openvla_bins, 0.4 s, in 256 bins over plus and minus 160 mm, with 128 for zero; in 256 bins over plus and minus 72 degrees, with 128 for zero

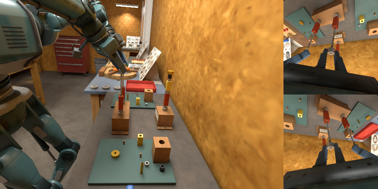R -75 -96 532, 43 61 66, -59 -36 72, 21. L -81 -137 623, 47 88 5, 50 -31 81, 21. Base. Camera 1203, 7 -91 -40

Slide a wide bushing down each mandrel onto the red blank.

128 131 130 128 128 128 38 127 131 130 128 128 128 36 128 128 128
